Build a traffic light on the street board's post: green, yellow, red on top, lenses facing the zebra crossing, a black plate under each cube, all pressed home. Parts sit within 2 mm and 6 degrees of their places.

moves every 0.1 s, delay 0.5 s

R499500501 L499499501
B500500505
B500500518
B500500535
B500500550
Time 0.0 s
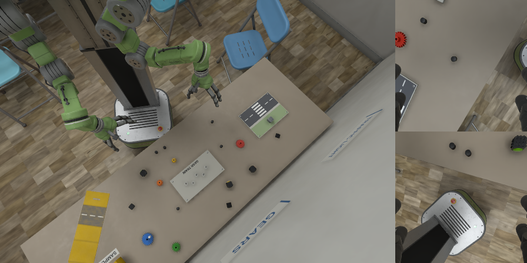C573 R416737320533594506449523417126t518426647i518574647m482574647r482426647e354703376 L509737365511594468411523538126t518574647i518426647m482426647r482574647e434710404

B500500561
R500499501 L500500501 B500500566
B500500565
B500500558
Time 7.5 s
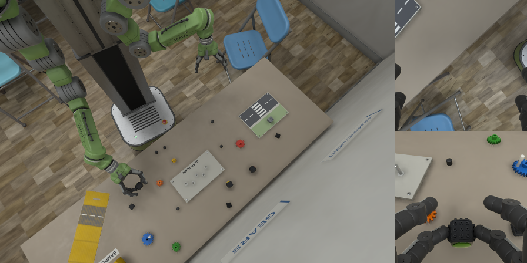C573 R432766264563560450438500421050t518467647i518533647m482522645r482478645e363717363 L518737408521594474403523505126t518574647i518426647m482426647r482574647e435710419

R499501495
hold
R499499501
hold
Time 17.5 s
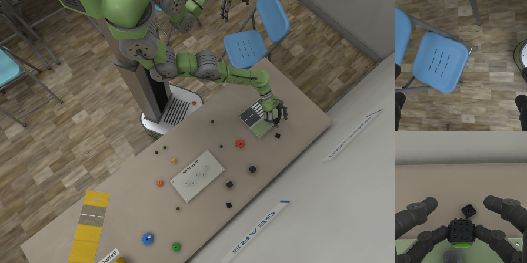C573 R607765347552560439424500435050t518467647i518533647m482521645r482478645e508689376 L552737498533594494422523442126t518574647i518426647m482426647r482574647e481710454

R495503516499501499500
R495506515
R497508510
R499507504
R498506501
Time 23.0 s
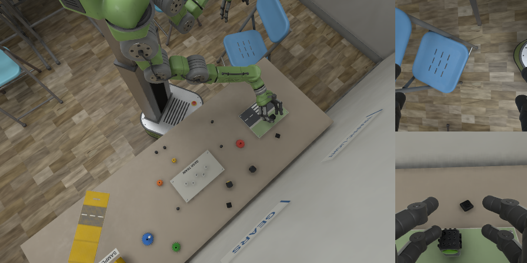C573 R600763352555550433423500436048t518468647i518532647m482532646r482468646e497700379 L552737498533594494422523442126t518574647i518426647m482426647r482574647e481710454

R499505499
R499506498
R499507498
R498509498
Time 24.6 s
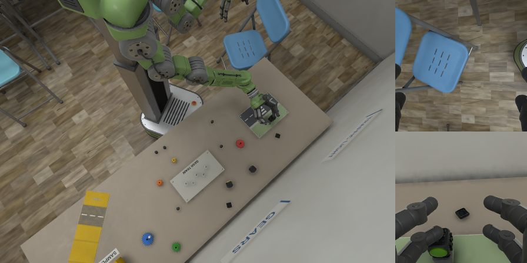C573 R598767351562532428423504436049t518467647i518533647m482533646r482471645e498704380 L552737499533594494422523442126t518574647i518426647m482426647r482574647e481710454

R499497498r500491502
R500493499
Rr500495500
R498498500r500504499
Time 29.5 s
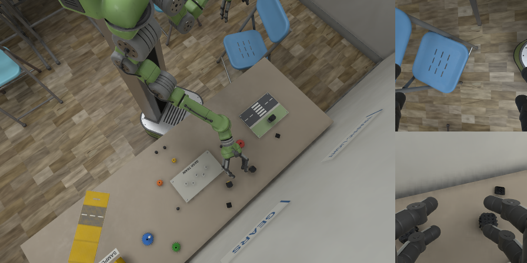C573 R548764280535552422409500459049t518467647i518533647m482533646r482467647e463705364 L552737498533594494422523442126t518574647i518426647m482426647r482574647e481710454

hold
hold
hold
R502506495503500501500
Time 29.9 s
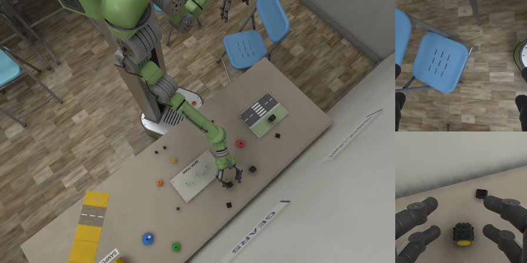C573 R542768270532554422407500462049t518467647i518533647m482533646r482467647e465705361 L552737498533594494422523442126t518574647i518426647m482426647r482574647e481710454

R503513490506500503500
R503518491508500503500
R502520495507500503500
R500518498504500502500
R499513500
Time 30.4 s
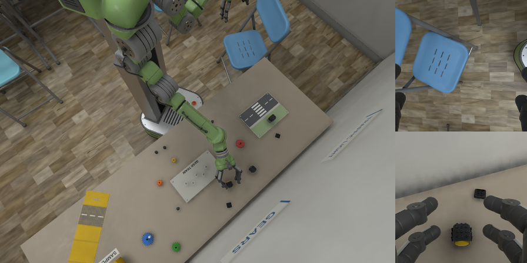C573 R542769269531555422407500463049t518467647i518533647m482533646r482467647e465705360 L552737498533594494422523442126t518574647i518426647m482426647r482574647e481710454

R498507501
hold
hold
hold
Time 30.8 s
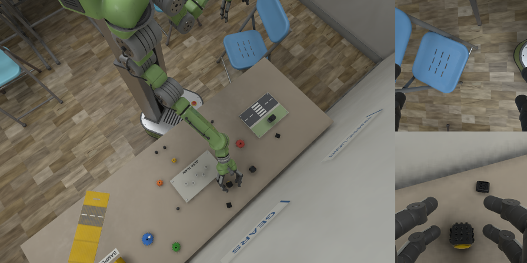C573 R543775266529562427407500463049t518467647i518533647m482533646r482467647e471704355 L552737498533594494422523442126t518574647i518426647m482426647r482574647e481710454

R500499500m500491500r500508500
Rm500488501r500512501
Rm500480495r500520495
Rm500480494r500520494
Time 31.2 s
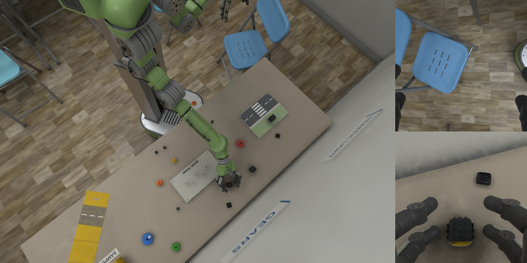C573 R543780266528564429407500463049t518467647i518533647m482533646r482467647e472705354 L552737498533594494422523442126t518574647i518426647m482426647r482574647e481710454

Rm500481493r500519493
Rm500481493r500519493
hold
hold
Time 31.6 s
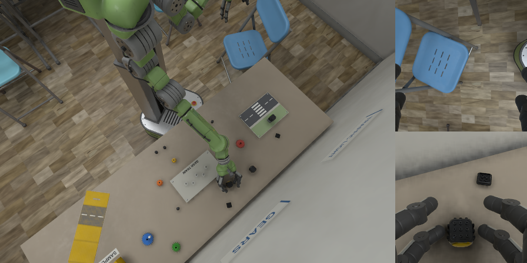C573 R543780266528564429407500463049t518467647i518533647m482525647r482475647e472704354 L552737498533594494422523442126t518574647i518426647m482426647r482574647e481710454

hold
R500494501
R501488503
R506480509500497500500
R511474515501494500500
R518472522500490500500
R524475529500488500500
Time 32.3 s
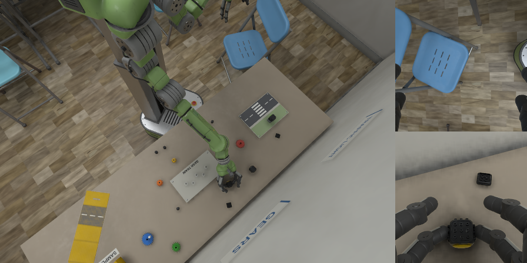C573 R543780266528564429407500463049t518467647i518533647m482522646r482478646e472704354 L552737498533594494422523442126t518574647i518426647m482426647r482574647e481710454

R527482534500487500500
R529487535500486500500
R530491536500486499500
R530494536500487499500
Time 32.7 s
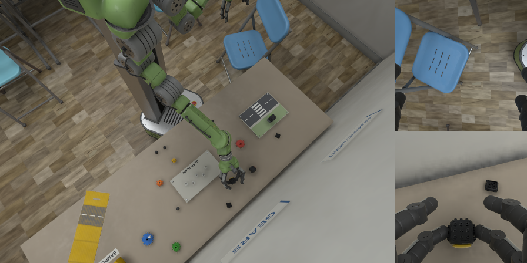C573 R547771270533565431410500457049t518467647i518533647m482522646r482478646e470701356 L552737498533594494422523442126t518574647i518426647m482426647r482574647e481710454

R529498537501487500500
R530499537501486500500e508494502 Le500501500
R530501537500486500500
R530503537500487499500
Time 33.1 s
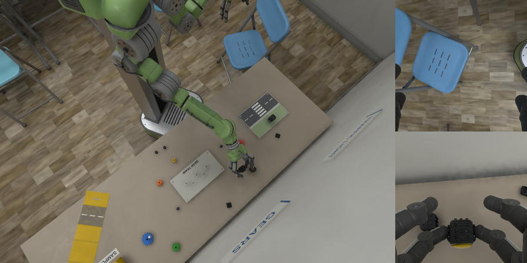C573 R560763285546564438420499440049t518467647i518533647m482522646r482478646e468698360 L552737498533594494422523442126t518574647i518426647m482426647r482574647e481710454

R530505536501487499500
R530506536501486500500
R529508536500486500500
R528509535500487500500
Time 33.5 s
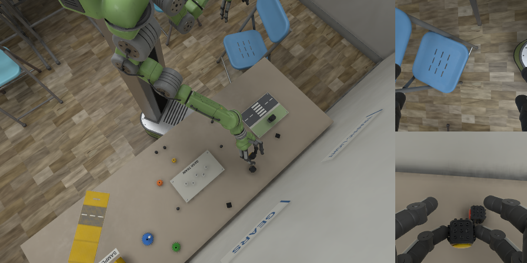C573 R573763302557564449433499425049t518467647i518533647m482522646r482478646e470697362 L552737498533594494422523442126t518574647i518426647m482426647r482574647e481710454

R526510532501488500500
R522510527501489499500
R515507519501492499500
R508504512500495500500
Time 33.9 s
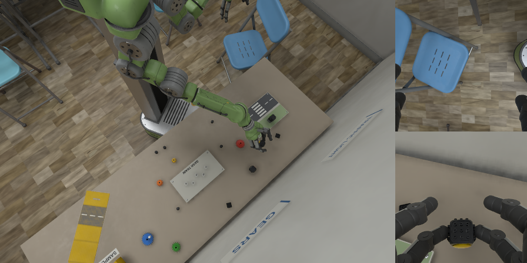C573 R587765318566565461449499414049t518467647i518533647m482522646r482478646e476696362 L552737498533594494422523442126t518574647i518426647m482426647r482574647e481710454

R503502505
hold
R499499500
hold
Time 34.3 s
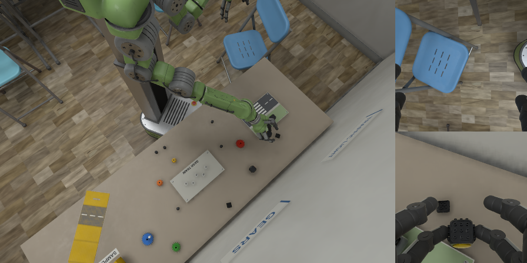C573 R598770331572564473464500407049t518467647i518533647m482522646r482478646e484697363 L552737498533594494422523442126t518574647i518426647m482426647r482574647e481710454

hold
R510500499
R520502498e521503497
R525503498e526502496 Le500498500
R525505498e527501496 Le499495499
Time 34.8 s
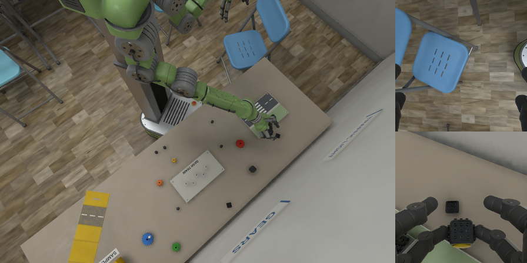C573 R600771334572564474467500406049t518467647i518533647m482522646r482478646e486696363 L552737498533594494422523442126t518574647i518426647m482426647r482574647e481710454

R522504499
R515509499
R509509499500501499500
R503509500
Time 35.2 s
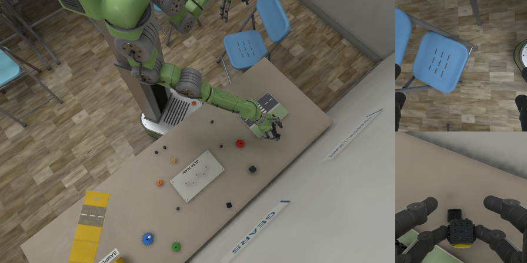C573 R604771333572564474467500406049t518467647i518533647m482522646r482478646e491697362 L552737498533594494422523442126t518574647i518426647m482426647r482574647e481711454

R500507501500500500500
R499504500
R498503499
R499502499
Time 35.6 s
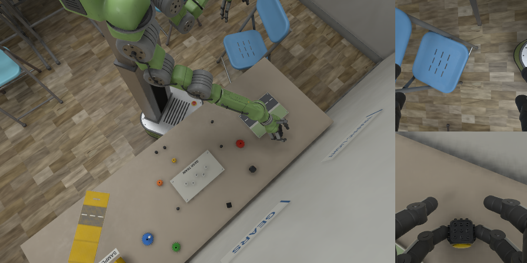C573 R614774333572564474467499406049t518467647i518533647m482522646r482478646e502697361 L552737498533594494422523442126t518574647i518426647m482426647r482574647e481710454

R499503500
R498505500
hold
hold
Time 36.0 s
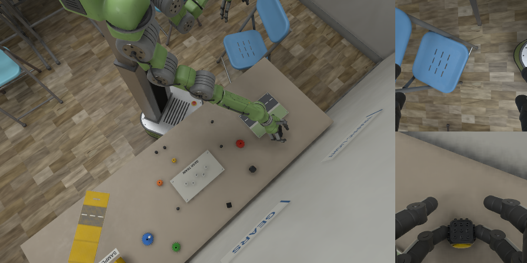C573 R615778333572564474466500406049t518467647i518533647m482522646r482478646e505698360 L552737498533594494422523442126t518574647i518426647m482426647r482574647e481710454

hold
R498497500
R498490500e493498501
R502484500e495497501
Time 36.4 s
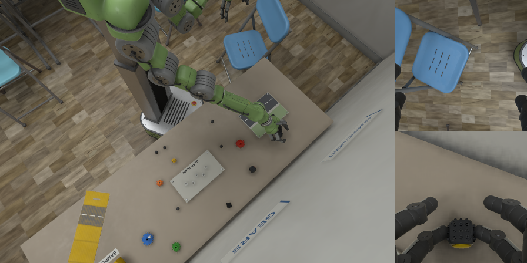C573 R615779332572564474467500406049t518467647i518533647m482521645r482478646e505698360 L552737498533594494422523442126t518574647i518426647m482426647r482574647e481710454

R506482499e501494500
R510485499 Le501502501
R513489499
R512494500
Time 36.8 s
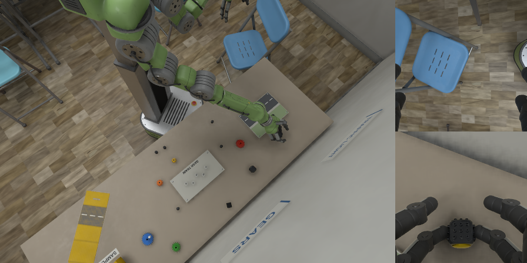C573 R615778333572564474466499406049t518467647i518533647m482521645r482478646e505698360 L552737498533594494422523442126t518574647i518426647m482426647r482574647e481710454

R509497500
R504499500
R500498500
hold
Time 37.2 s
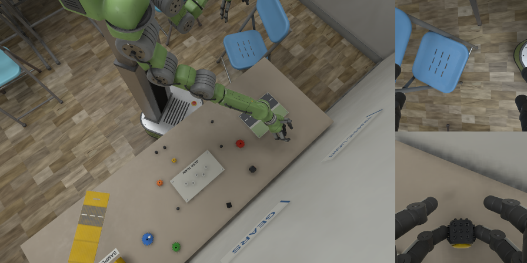C573 R618772332572564474466500406049t518467647i518533647m482521645r482478646e505696360 L552737498533594494422523442126t518574647i518426647m482426647r482574647e481710454

hold
hold
hold
R499495500500502500500
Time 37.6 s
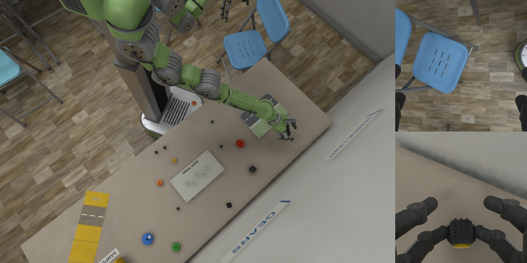C573 R623771332572564474466500406049t518467647i518533647m482521645r482478646e510694360 L552737498533594494422523442126t518574647i518426647m482426647r482574647e481710454

R498489501500505500500
R495481506500511500500
R492474512500516500500
R485473520500520500500
R480476527500523499500
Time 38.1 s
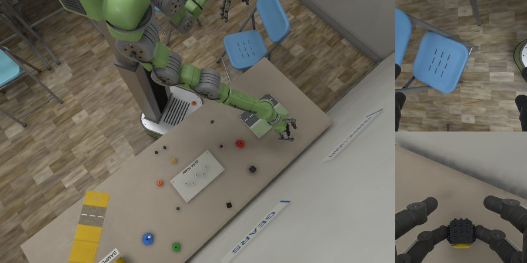C573 R622771332572564474466500406049t518467647i518533647m482521645r482478646e510694360 L552737498533594494422523442126t518574647i518426647m482426647r482574647e481710454

R479484529500522499500
R482491526500519500500
R487496519499514500500
R491498512499508500500
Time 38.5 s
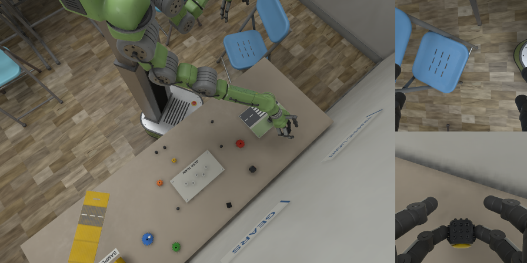C573 R620764334567565464453500412050t518467647i518533647m482521645r482478646e506696364 L552737498533594494422523442126t518574647i518426647m482426647r482574647e481710454

R494500506500504501500
hold
hold
hold
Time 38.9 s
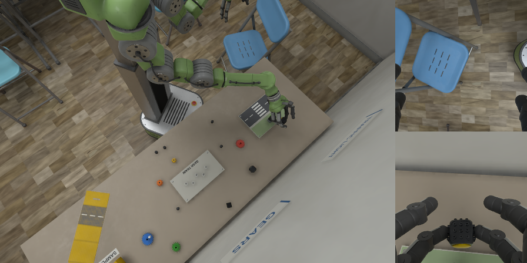C573 R613757344556564447431501428050t518467647i518533647m482521645r482478646e504696373 L552737498533594494422523442126t518574647i518426647m482426647r482574647e481710454

R495500505501500499500
R490502510501499498500
R488505510501499498500
R490506508
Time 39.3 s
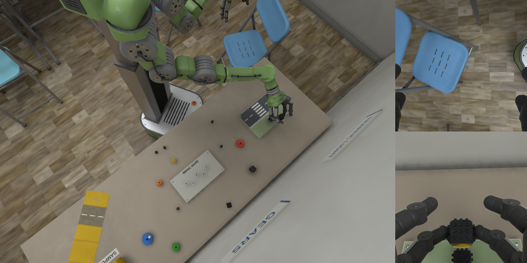C573 R610756349549564441423500436050t518467647i518533647m482521645r482478646e505696376 L552737498533594494422523442126t518574647i518426647m482426647r482574647e481710454

R493507506501500499500
R496508503
R498507500
R499504499
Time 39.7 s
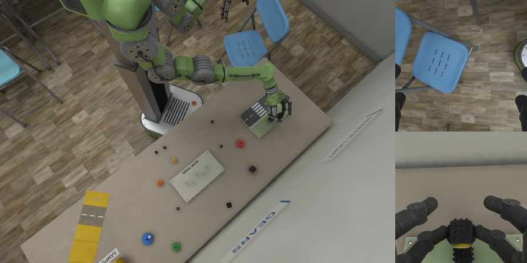C573 R609757350550564442423501436050t518467647i518533647m482521645r482478646e502697377 L552737498533594494422523442126t518574647i518426647m482426647r482574647e481710454

R499503499
R499502500
R499501500499500501500
R499501501498499502500
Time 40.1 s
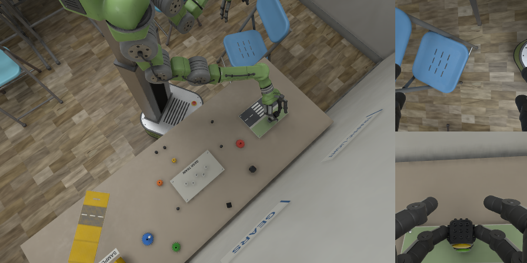C573 R605760354551564443424503435050t518467647i518533647m482521645r482478646e500699377 L552737498533594494422523442126t518574647i518426647m482426647r482574647e481710454

R499503500
R498505499
R498505499
hold
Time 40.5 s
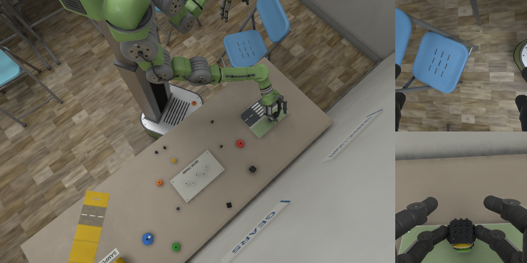C573 R605762354551564443424503435050t518467647i518533647m482521645r482478646e500699377 L552737498533594494422523442126t518574647i518426647m482426647r482574647e481710454

hold
R498501499
R498499499
R498499499
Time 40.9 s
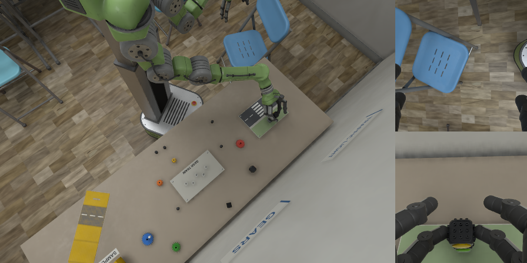C573 R605762354551564442424501435050t518467647i518533647m482521645r482478646e501699378 L552737498533594494422523442126t518574647i518426647m482426647r482574647e481710454

R497499499
R497500499
R498501499
R499503499
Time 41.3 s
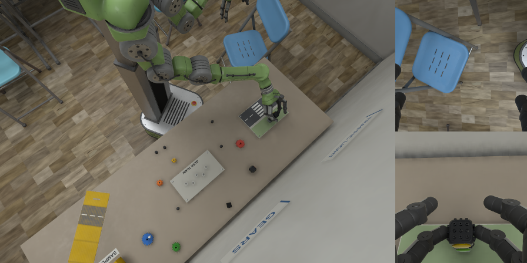C573 R605762354551564442424501435050t518467647i518533647m482521645r482478646e501699378 L552737498533594494422523442126t518574647i518426647m482426647r482574647e481710454

R499505499
R498505499
hold
R498503499
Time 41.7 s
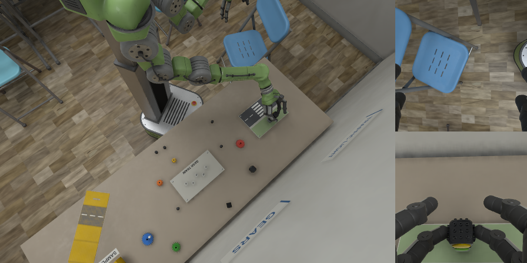C573 R605762354550564442424501435050t518467647i518533647m482521645r482478646e500699378 L552737498533594494422523442126t518574647i518426647m482426647r482574647e481710454

hold
Rm500486495r500514495
R498502499m500495499r500505499
R499501499m500501500r500499500
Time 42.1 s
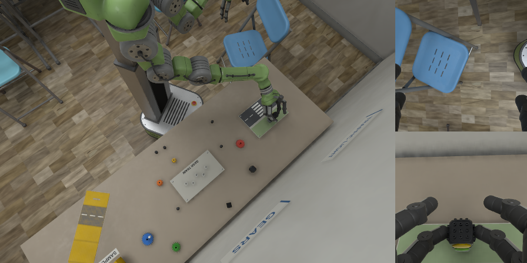C573 R605763354551564442424501435050t518467647i518533647m482521645r482478646e501699378 L552737498533594494422523442126t518574647i518426647m482426647r482574647e481710454

R499500500t500498500i500502500r500499500
R499499500t500497500i500503500m500502500r500499500
Rt500496500i500504500m500502500r500498500
R499498499t500496500i500504500m500506500r500494500
Rt500499500i500502500m500511501r500490500
Rt500501500i500499500r500491500
Ri500499500m500507501
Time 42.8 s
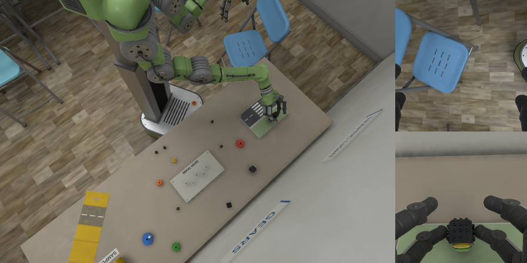C573 R605763354550564442424501435050t518467647i518533647m482523645r482476646e501699378 L552737498533594494422523442126t518574647i518426647m482426647r482574647e481710454

hold
hold
R499491500t500501500i500498500m500498500r500501501
R499483500t500508499i500489499m500489499r500510499
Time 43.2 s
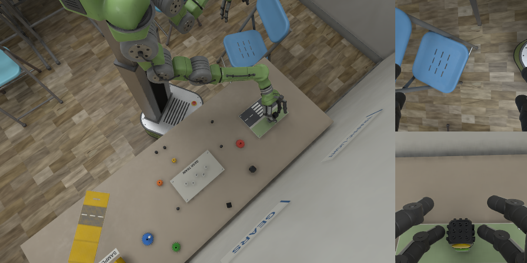C573 R605763354550564442424501435058t518463647i518537647m482528646r482471646e501699378 L552737498533594494422523442126t518574647i518426647m482426647r482574647e481710454

R500480501t500502500i500498500m500498500r500502500
R501483502t500508498i500490498m500491498r500510498
R505489506496501496500t500498500i500503500m500504500r500496500
R507497510491501493500r500496501
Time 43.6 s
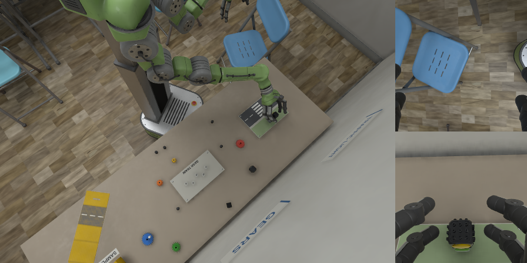C573 R605763354550564442424501435056t518464647i518536647m482535647r482466646e501699378 L552737498533594494422523442126t518574647i518426647m482426647r482574647e481710454

R507501513488500490500m500506501
R506502512486499489500
R504502510487499489500
R503501508489500491500
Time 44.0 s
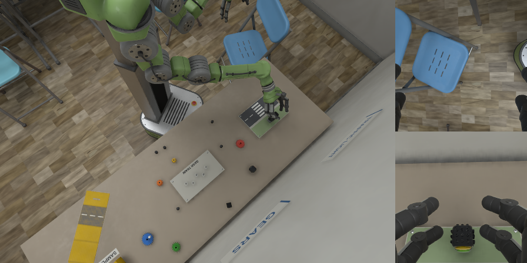C573 R606755354551564442424501435045t518469646i518530646m482529646r482471646e500698378 L552737498533594494422523442126t518574647i518426647m482426647r482574647e481710454

R501502504494500495500
R500503501
R498505499
R498505499
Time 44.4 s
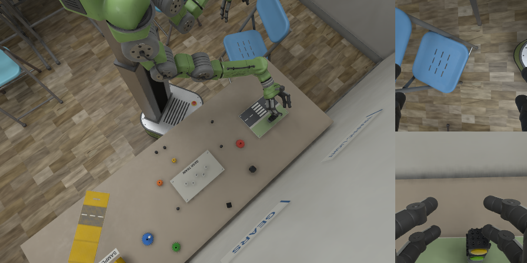C573 R609755359558547433424500435049t518467646i518533646m482533646r482467647e503699383 L552737498533594494422523442126t518574647i518426647m482426647r482574647e481710454

R497506499
R498506499e504496501
R497509498e505495501
R496511498
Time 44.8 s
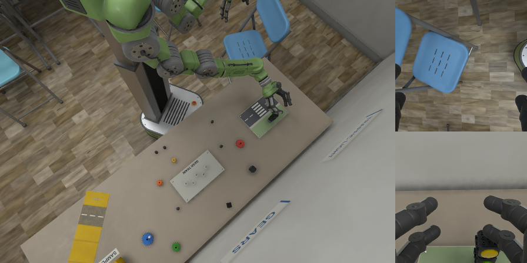C573 R611756361561534429424500435050t518467646i518533646m482533646r482467647e506699386 L552737498533594494422523442126t518574647i518426647m482426647r482574647e481710454

R496511498501500500500
Rm500499501
hold
hold
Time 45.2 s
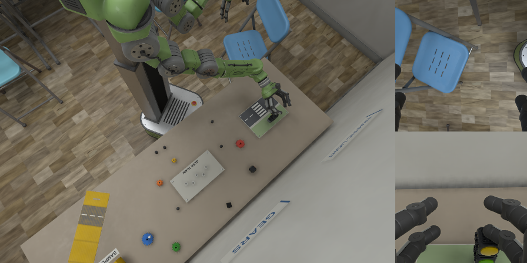C573 R610758361561534429424500435050t518467646i518533646m482533646r482467647e508698386 L552737498533594494422523442126t518574647i518426647m482426647r482574647e481710454

R495515497m500498501
R495518497
R494520497
R493521496
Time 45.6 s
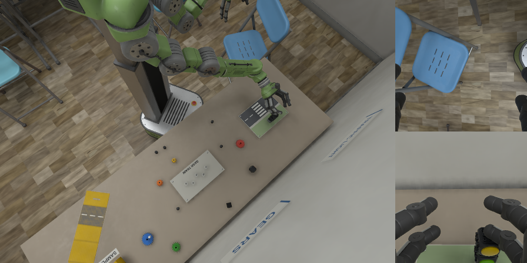C573 R611758361562533429425500434050t518467646i518533646m482534646r482467647e509697387 L552737498533594494422523442126t518574647i518426647m482426647r482574647e481710454

R494517495m500497500
R495512495m500496500
R496507496
R496502497
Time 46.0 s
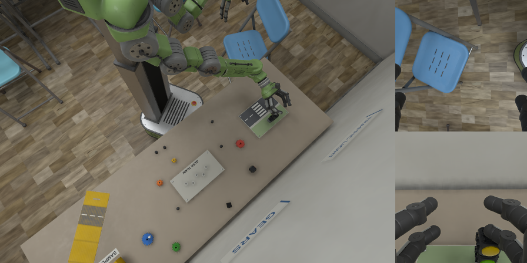C573 R611758362562532429425499434050t518467646i518533646m482535647r482467647e511696387 L552737498533594494422523442126t518574647i518426647m482426647r482574647e481710454

R497497498
R498493499
hold
R498498499m500501500
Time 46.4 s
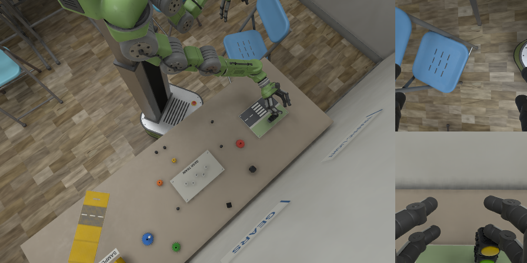C573 R611758362562532428425498434050t518467646i518533646m482534646r482467647e510697387 L552737499533594494422523442126t518574647i518426647m482426647r482574647e481710454

R498504499m500502500
R498507499
R498507499
R498506499
